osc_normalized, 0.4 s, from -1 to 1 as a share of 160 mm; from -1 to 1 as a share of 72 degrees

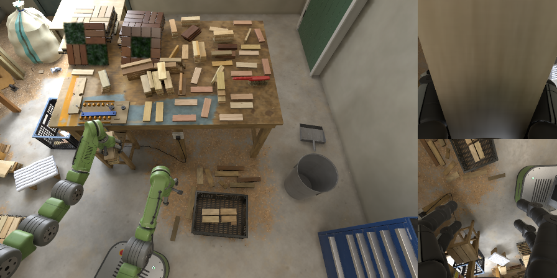R 560 -148 932, 0 0 -100, -100 0 0, 90, tips 18 -53 147, 18 53 147, -18 53 147, -18 -53 147. L 659 264 899, 0 0 -100, -58 81 0, 43, tips 18 29 145, 18 -30 146, -18 -31 146, -18 29 146. Base. Camera 374 -426 2091, 42 16 -89, 38 -93 2

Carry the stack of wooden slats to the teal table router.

[0.001, 0.003, 0.000, 0.000, 0.000, 0.000, -0.43, 0.000, 0.000, 0.000, 0.000, 0.000, 0.000, 0.000, 0.000, 0.000, 0.000, 0.000, 0.000, 0.002, 0.003, -0.002, 0.000, 0.000, 0.000, 0.54, 0.000, 0.000, 0.000, 0.000, 0.000, 0.000, 0.000, 0.000, 0.000, 0.000, 0.000, 0.000, 0.035, 0.059, -0.001]
